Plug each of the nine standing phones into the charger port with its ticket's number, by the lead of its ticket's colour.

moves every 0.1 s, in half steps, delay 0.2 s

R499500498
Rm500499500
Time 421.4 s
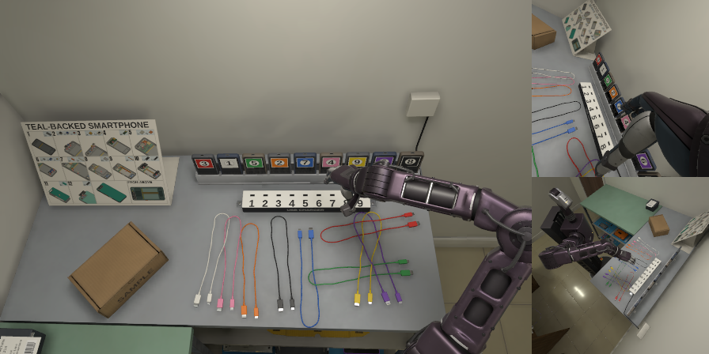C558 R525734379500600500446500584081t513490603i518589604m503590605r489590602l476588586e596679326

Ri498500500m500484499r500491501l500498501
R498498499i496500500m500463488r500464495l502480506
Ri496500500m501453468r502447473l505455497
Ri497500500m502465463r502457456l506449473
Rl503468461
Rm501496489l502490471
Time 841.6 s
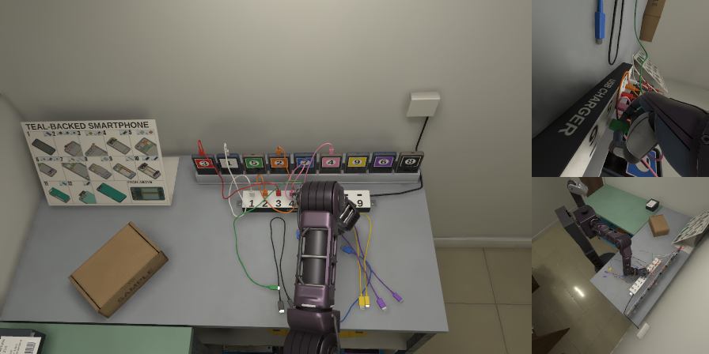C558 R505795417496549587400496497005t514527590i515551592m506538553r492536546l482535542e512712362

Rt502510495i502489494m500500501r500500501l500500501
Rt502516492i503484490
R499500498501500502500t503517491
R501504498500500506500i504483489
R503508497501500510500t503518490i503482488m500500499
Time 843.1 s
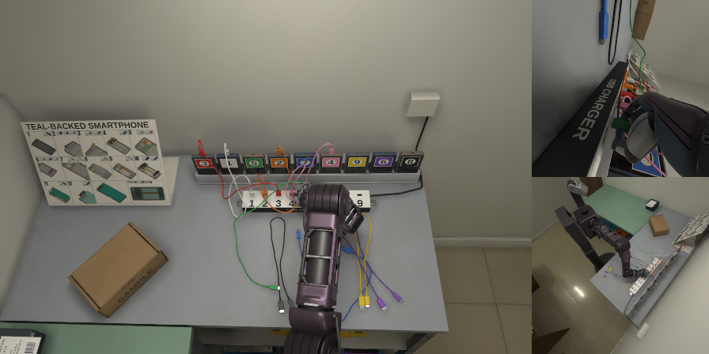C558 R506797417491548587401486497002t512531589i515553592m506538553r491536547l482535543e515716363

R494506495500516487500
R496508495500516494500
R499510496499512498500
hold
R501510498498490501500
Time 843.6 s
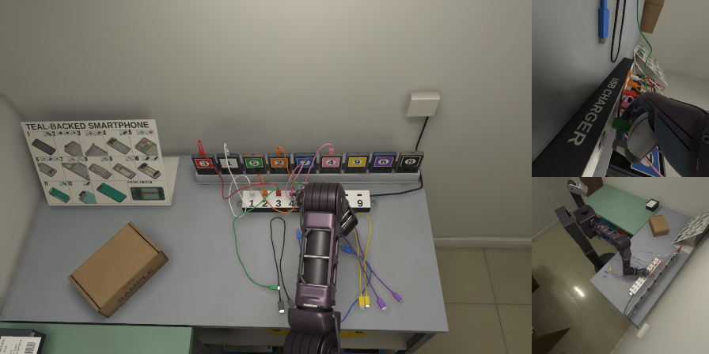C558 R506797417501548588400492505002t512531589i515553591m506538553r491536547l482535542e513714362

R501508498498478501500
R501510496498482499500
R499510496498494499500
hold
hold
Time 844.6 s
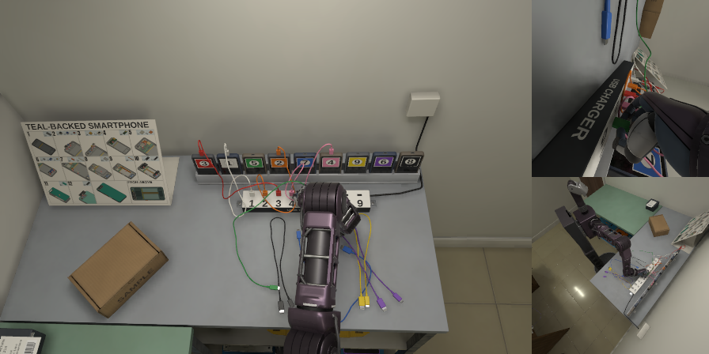C558 R506798417497549587400493500001t513532589i515554591m506538553r491536547l482535542e513715362

Rt505520485i506473482m500501498r500501499l499501499
Rt504517489i505476487
R498498499t504515491i504478489m500500499l501500500
Rt502507496i502487494m500499504r500498502l501498502
R498500501t501498499i500499498m500498509r500498505l501497506
Rt501494501i500503500m500499506r500498508l501498507
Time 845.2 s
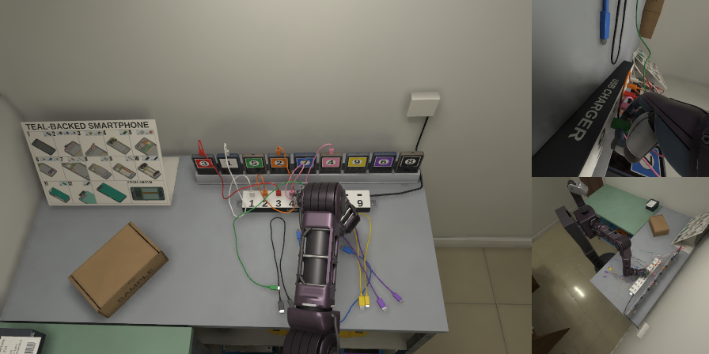C558 R506797417497549587400493500003t513530590i515552592m506538551r491537546l481536542e513714362

Rt501494501i500504500m500500505
Rt501495501m500500504
R499500498t500498500i499502500r500500502l500500501
Rr500500502l500500501
Rt500501500m499500502
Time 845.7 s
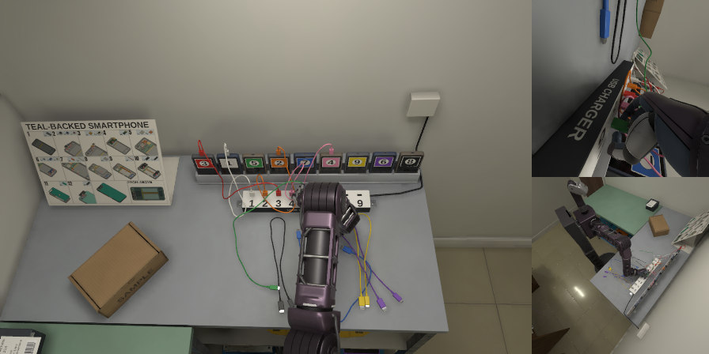C558 R506797418497549587400493500010t515523591i515555592m506537560r491534554l482533549e513714362

hold
hold
hold
R498500501m500501501
Ri500499500
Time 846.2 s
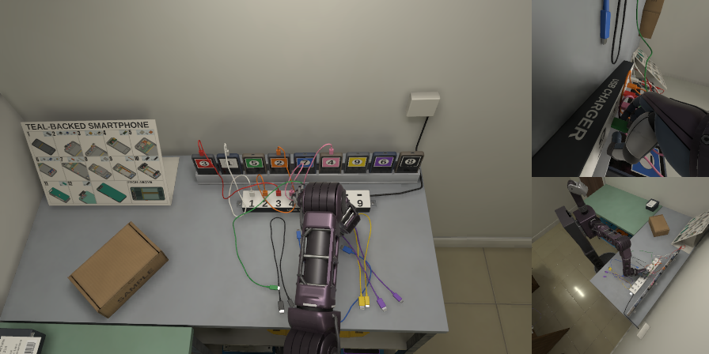C558 R506797417496549587400493500010t515524591i514556592m505536562r491534556l482533550e513714362

hold
hold
R498492486
R498482467498500499500m501500501
R499468442492494494500i500499500
R499454423485484486500e475434480
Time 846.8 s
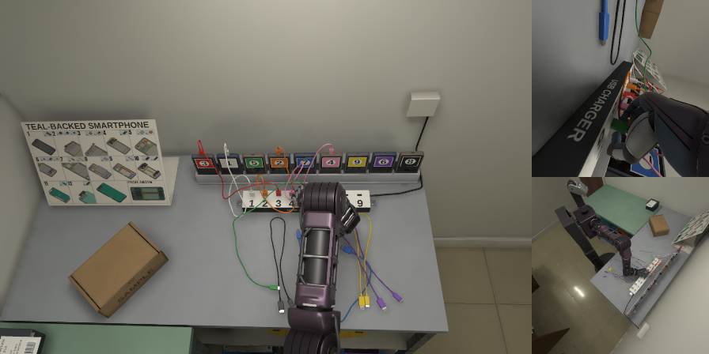C558 R506797417496549587400493500010t515524591i514556592m505537563r491534556l482533550e513714362

R499448415476474478500m500500499e470418470
R496446411468468472500e453416464
R491458415463464467500e435432466
R482472422460462466500
R474494429460462466500
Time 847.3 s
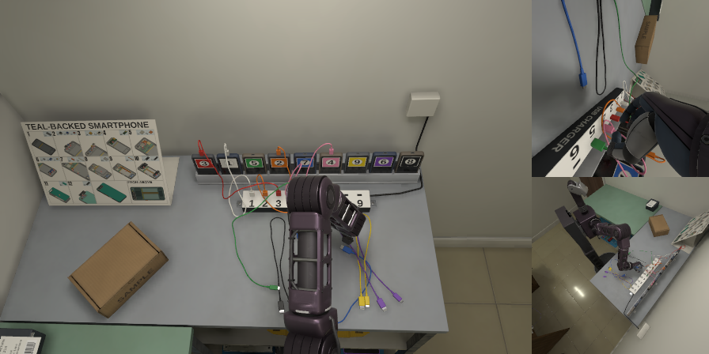C558 R505786397491564576402507483010t515524591i514555592m506537562r491534556l482533550e506698357

R467508435462462466500
R462516436462462466500
R460518437462462466500
R460518437461462468500
R460518437461464468500
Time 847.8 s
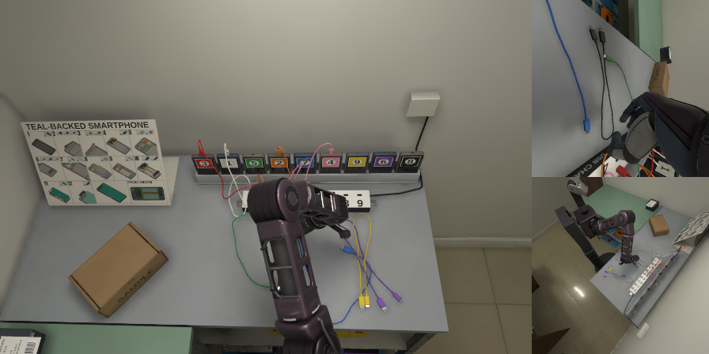C558 R498787380493587549417522449010t515524591i514555592m506537562r491534556l482533550e487691351

R462518438463464467500
R460518439463464467500
R462518436463464467500
R461518435463464467500
R462518436463462467500e436540467
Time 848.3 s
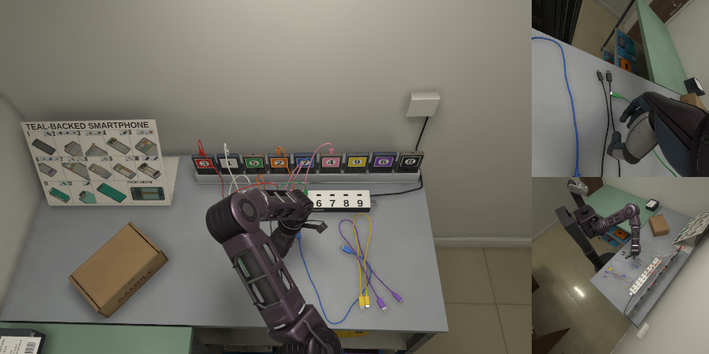C558 R489792364508598519444520420010t515524591i514555592m506537562r491534556l482533550e466696345

R462520436463464467500e444540469
R466528444466468471500
R471536452471472475500
R480542470481482485500
R491538484
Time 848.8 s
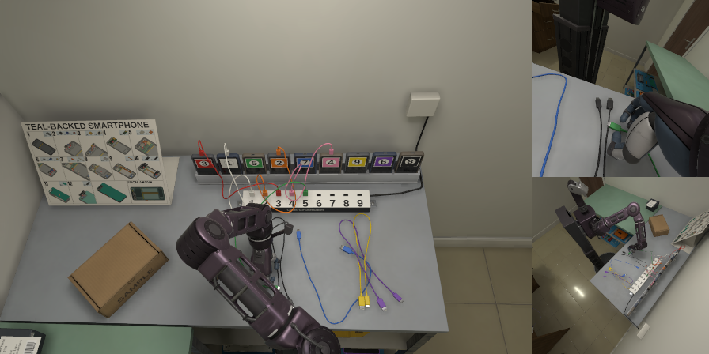C558 R481798349532595496474505404010t515524591i514555592m506537562r491534556l482533550e449706336

R500524494
hold
hold
R499500498
hold
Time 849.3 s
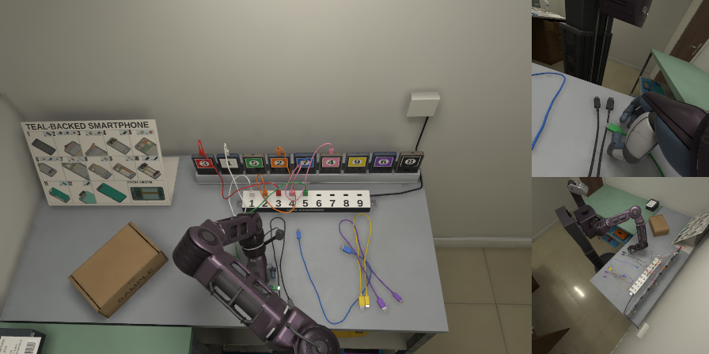C558 R479804346537593492479500402010t515524591i514555592m506537562r491534556l482533550e445715335

R499504496500498500500
R500512492500494500500
R498520488500492500500
R497526490
R498526494
R499524498502498499500
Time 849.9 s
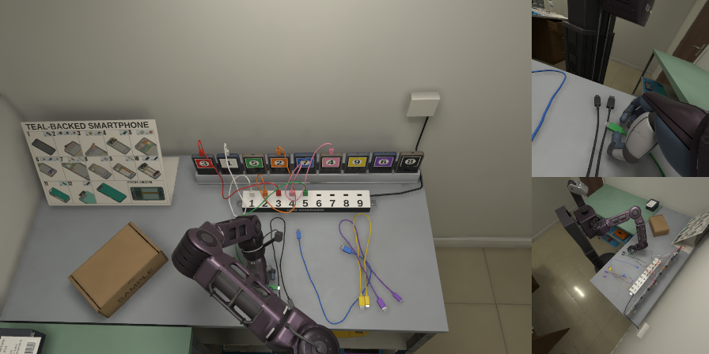C558 R479806345537593493482500402010t515524591i514555592m506537562r491534556l482533550e444717335

R501516498
hold
Rt499500501i500501501
hold
Rt498500501
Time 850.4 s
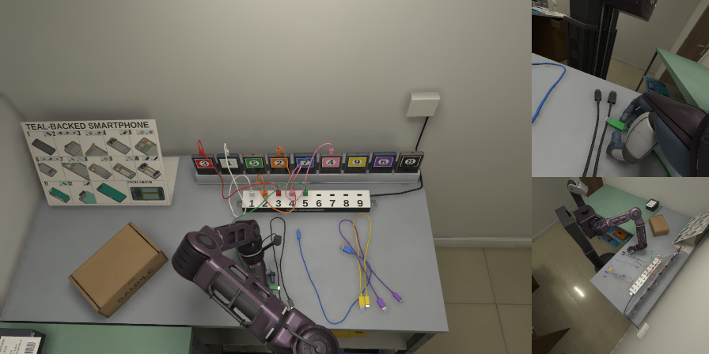C558 R478810345537593494484501401009t515523590i515554591m506537562r491534556l482533550e443720335

Rt499504501i500497501
hold
Rt499504501i500496501
Ri500496501
Ri500496501
Rt499498500i500501500
Rt499502499i500498499r500500499l500500499
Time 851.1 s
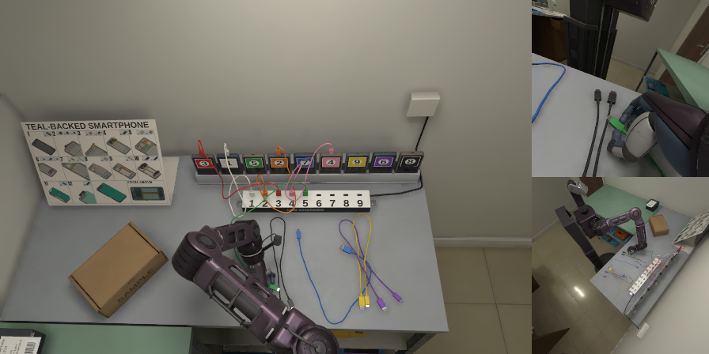C558 R478810345537593494484500401005t516527590i515551591m506537562r491534556l482533550e443720335

Rt499506497i501495497m500500497r500500497l500500498
Rt499508497i501492497l501500498
R499498498t500507498l501500498
R499492498t500508498m500500497r500500498l501501498
R501482498i501492497r500500498
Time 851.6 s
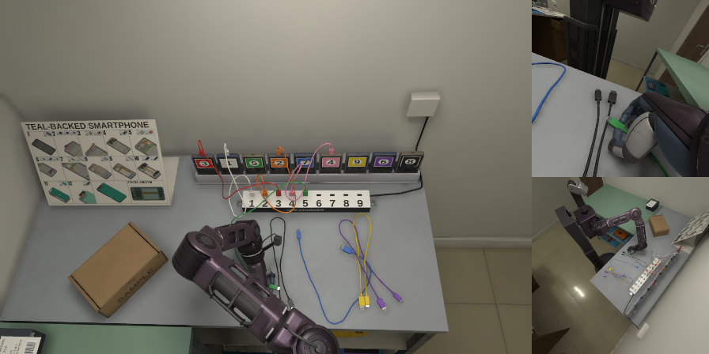C558 R478811345537593494484500401003t516528588i515550590m506537560r491534553l482533548e443720335

R501472498t500506498i501494498m500500497r500500498l500500498
R501466498t500503499i501496499m500500497r500500498l500500498
R501470498r500500498
R501480498m500500498r500501498l500500498
R499492498m500501498r500501498l500501498
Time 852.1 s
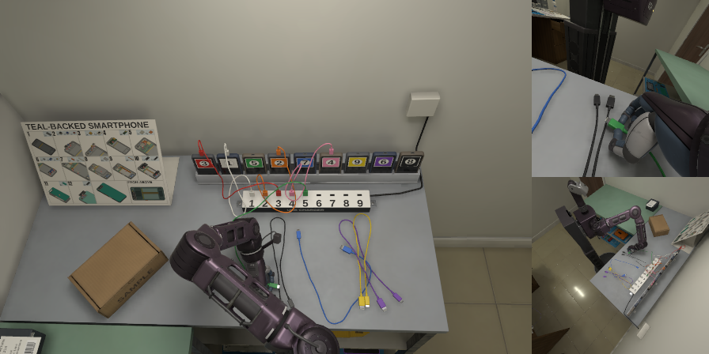C558 R478806345537593494484500401003t515528590i515549591m506537556r492534551l482534546e443716333

hold
hold
hold
Rt501503499r500501499
R503500497
hold
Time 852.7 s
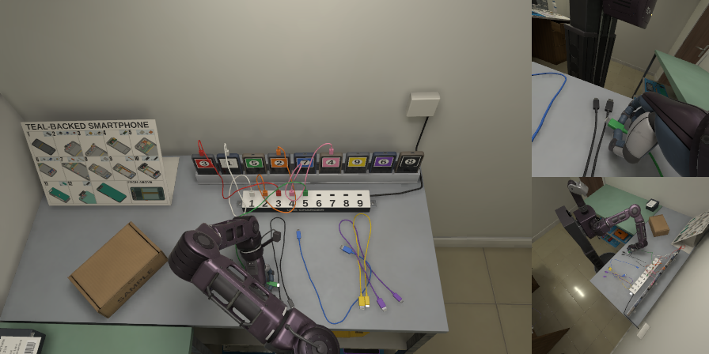C558 R478804345537593494484500401003t515528590i516549591m506538553r492535548l482535543e443715333

Rt500504499i500495498
hold
hold
R500484506504504505500
R497470518511508509500
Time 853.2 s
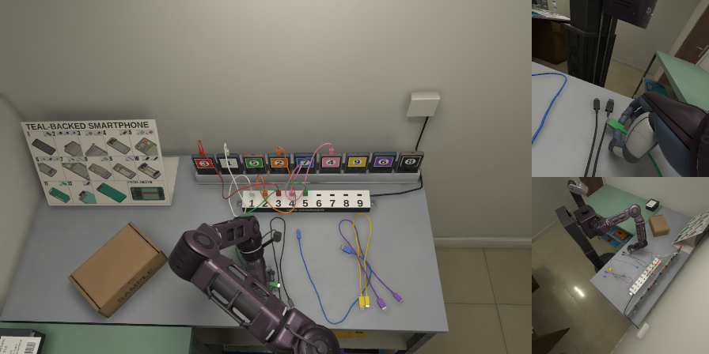C558 R478804345537593494484500401003t515528590i515549592m506538553r492536547l482535543e443715333

R494456533522516516500
R491452547530522522500
R489448560536526529500e549422510
R487446567539530532500t501506497i501495497e557420510
R486446571542532533500t501507497i501494497
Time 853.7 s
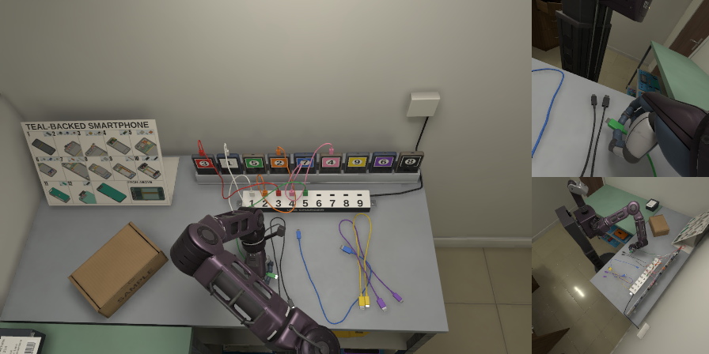C558 R477797351528596503474510404003t515527590i515549592m506538553r492536547l482535543e447705333

R484446572544532533500t502506497i501495497
R484448572546532534500t502505498i501496498
R484448572544530535500t501505498
R486448571544532535500
R486448571544532533500t501506498i501495497
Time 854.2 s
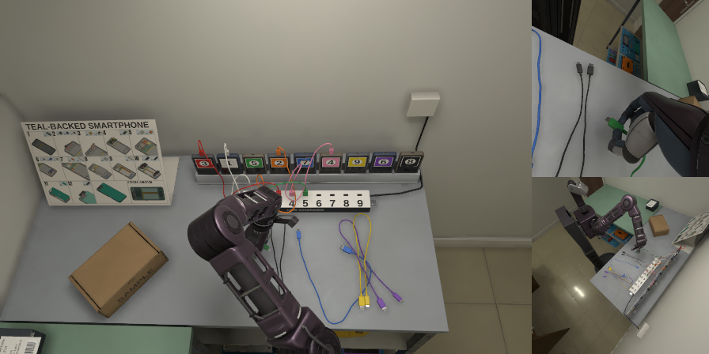C558 R473784369506595532445530422003t516528590i515549591m506538553r492536547l482535543e461688334

R484448572544532533500t501507498i501494497
R484448570544530533500t501508497i501493496
R484448570544532533500t501509496i501492496
R484448572544532533500t501510495i502491495
R484450576544532535500
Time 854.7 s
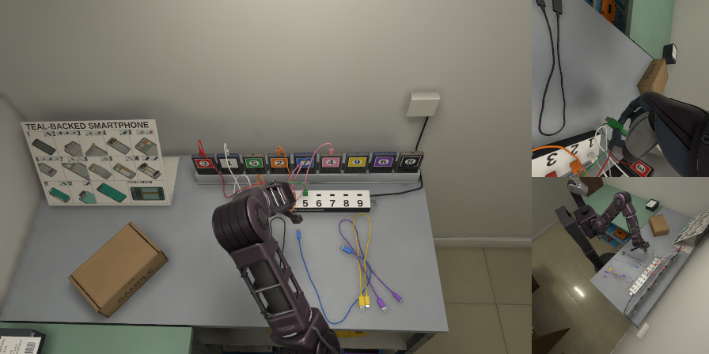C558 R469771389494577564419534453003t516528591i516549591m506538553r492536547l482535543e474677333

R484456584546530534500
R489474606544530533500i500490494r500501499e501540546
R497492626540528529500e502564566
R501506632533524525500e508576573
R501510619527518519500e509576564
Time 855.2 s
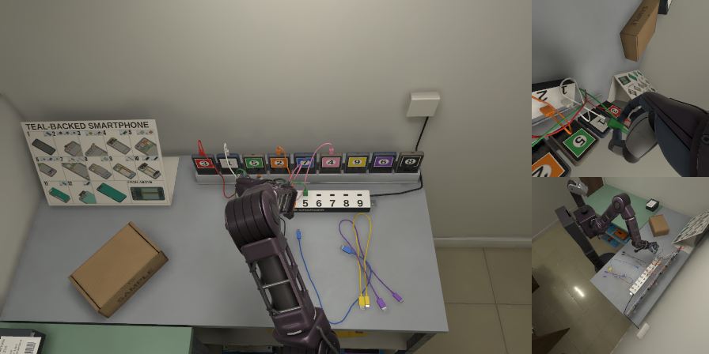C558 R466760407496551586404522483003t516528590i517549592m506538553r492536547l482535543e479679337

R500510588516510512500
R501508556510504505500
R499504525
Rt501508496i502492496
R498498499t499506498i501494498
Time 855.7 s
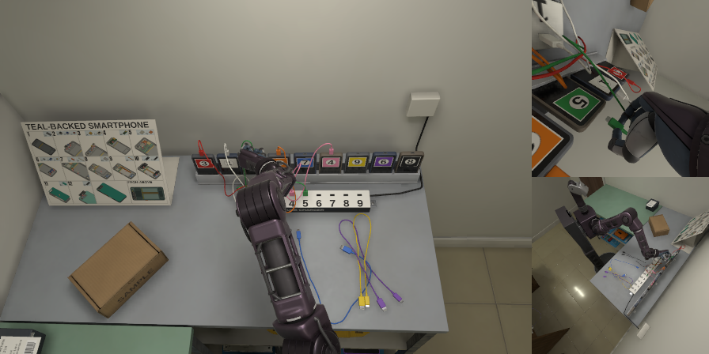C558 R467761436504531595400507502003t516528590i515549591m506538553r492536547l482535543e481693350

Rt499505498i501495498
hold
Rr500500501
hold
R499500498503498503500
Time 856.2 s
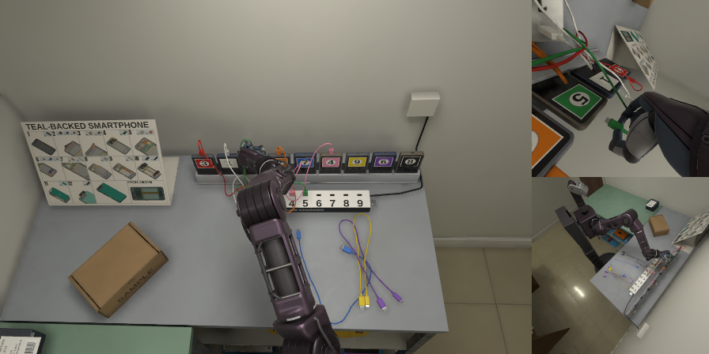C558 R467761437504530595400507502003t515528590i515549592m506538553r492536547l482535543e481695351

R499502498506498505500
R499504498507496508500
R499508498509494508500
R499512498
R499516498
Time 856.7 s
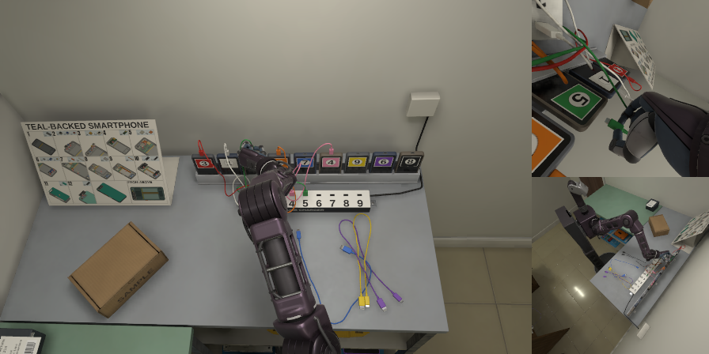C558 R466762437503528596400505502003t515528590i515549592m506538553r492536548l482535543e482696352

R499510498501500502500
hold
hold
hold
R501502496
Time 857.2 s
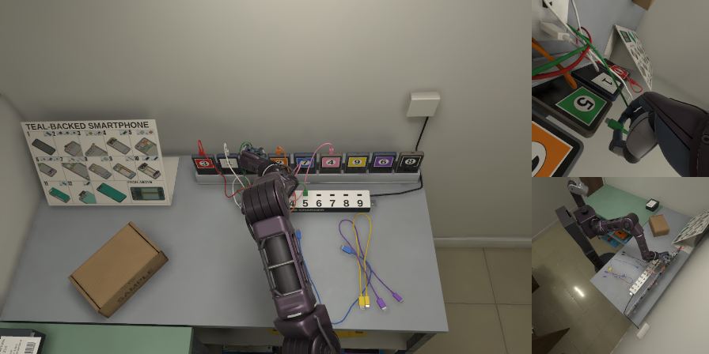C558 R466764437499525597400501499003t515528590i515549592m506538553r492536548l482535543e483699354

R499506496499500502500
R499508498
hold
hold
R501502498t501506498i501494497
Rt501505498
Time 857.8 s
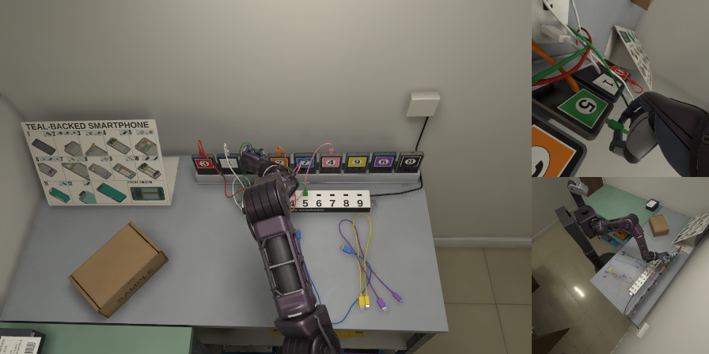C558 R466765437499526597400500499003t514528590i515549592m506538553r492536548l482535543e483700355

Rt502506498
Rt502507497i501493496
Rt502508496i502492495r500500499
Rt502509496i502491495
Rt502510495i502490495
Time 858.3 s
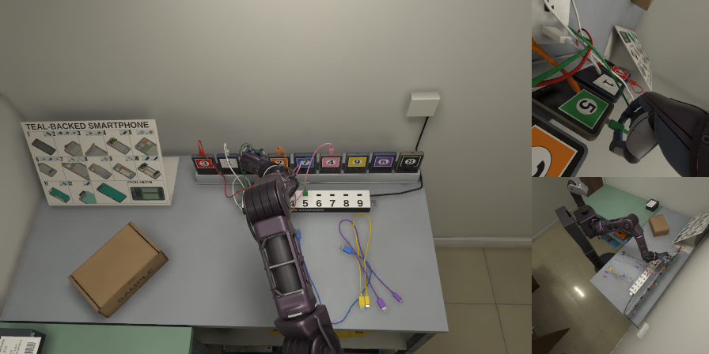C558 R466766437499526597400500499003t514528590i515549592m506538553r492536548l482535543e483700355

Rt502511495i501489494
hold
hold
hold
Rt502514493i503487492
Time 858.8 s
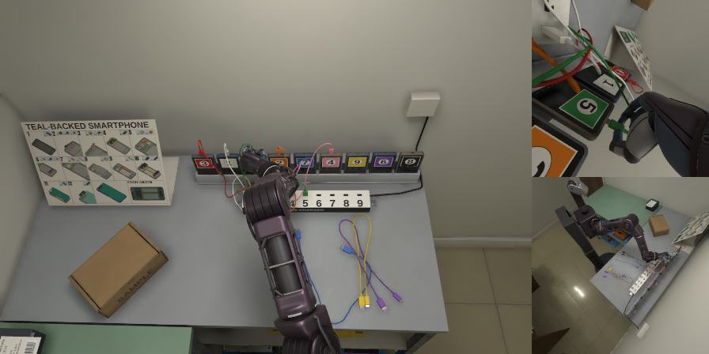C558 R466766437499526597400500499003t514528590i515549592m506538553r492536547l482535543e483700355

R500500500t504523484i505479483m500500501r500499501l500500501
R500502500501500502500t506530475i508473474
R502504499500500506500t506531474i508473473r499500500
R502508499501500510500i508473473m500500499l500500499
R502508499501500510500t506528476
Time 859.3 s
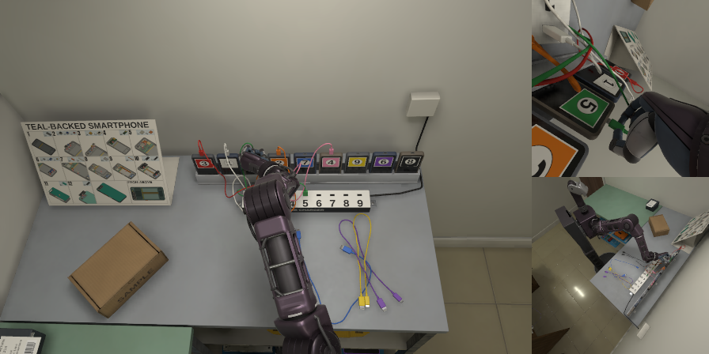C558 R466766437499526597400499499002t515529590i515548592m506538554r492535548l482535544e483700355

R503510497500500508500
R501510498
R501510498
hold
Rt508525479
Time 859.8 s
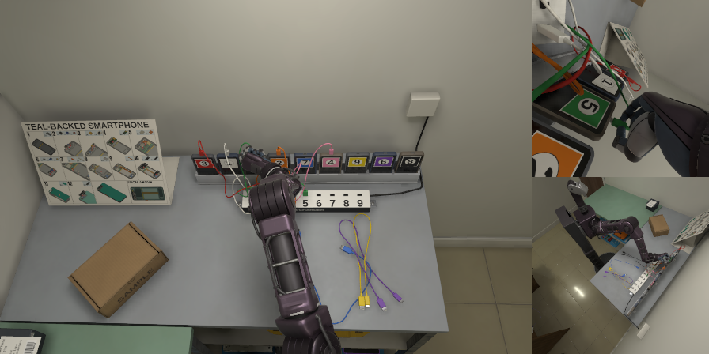C558 R467767437497525597400492499000t512534588i515551591m506538553r491536547l481535543e486702356

hold
hold
R504508499500502506500
R506508498498502515500
R506508500498506520500
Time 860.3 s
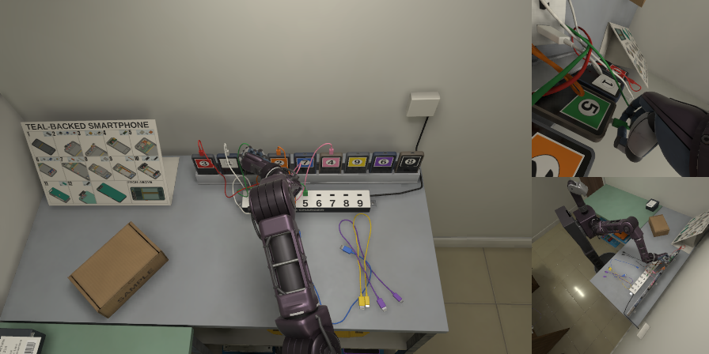C558 R467767437497525597400492499000t511534588i515552591m506538553r491536547l481535543e486702357

R506508500495510518500
R504508499495506506500e512504505
R502508499498498492500
R500508500499492484500
R500508500499492484500
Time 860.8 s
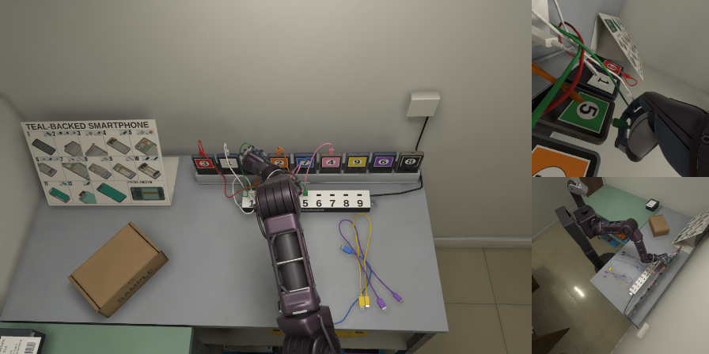C558 R467767437498526596402480503000t510535588i515552591m506538553r491536547l481535543e489703358

R502508499499498496500
R506510498500504508500
hold
R504508499499504498500
hold
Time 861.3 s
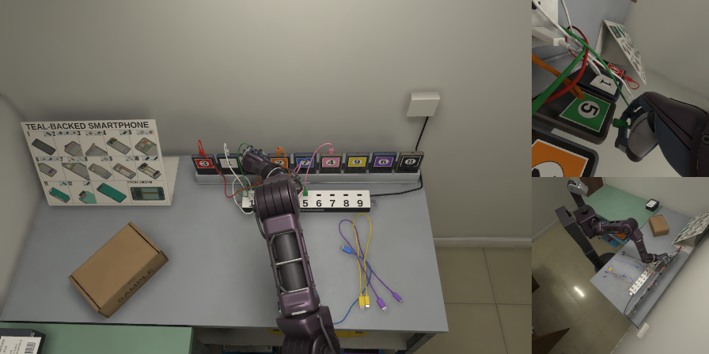C558 R467767438496526596401484500000t510535587i515552591m506538553r491536547l481535543e489703358

hold
hold
hold
R506508498498502501500
R508508500499504502500
R510508499499508504500
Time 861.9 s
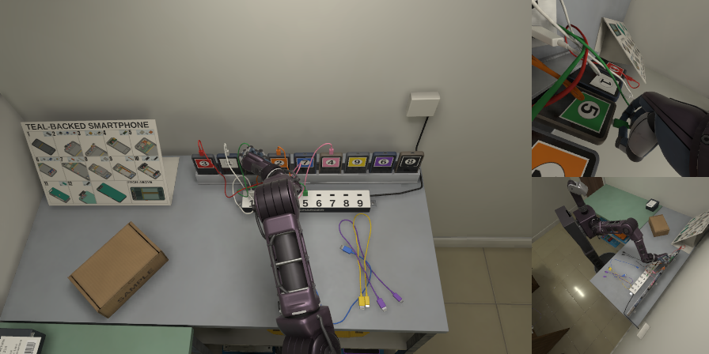C558 R467767438497526596401485501000t510535587i515552591m506538553r491536547l481535543e488703357

R510510499499508504500
R506510498500500500500
R504510499499494496500
R504510501499498496500
R506512498499504496500
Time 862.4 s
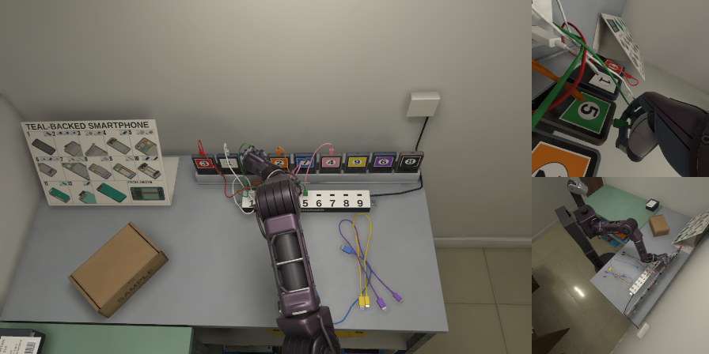C558 R468767437499526597402482503000t510536587i515552590m506538553r491536547l481535543e489703358

hold
hold
hold
R504510501499502504500
R504508501499502511500
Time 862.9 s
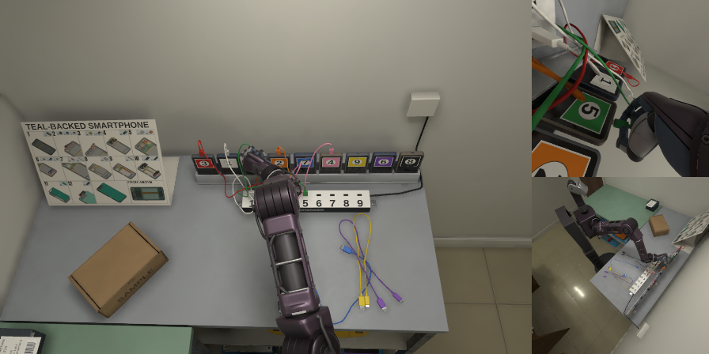C558 R468768437499526596402483504000t509536587i515553590m506538553r491536547l481535543e488703358

R504508501499506517500
R504510499500506519500e524514509
R506510498501502516500e540516513
R506510498500494515500e548518514
R506510500500496506500e535514510
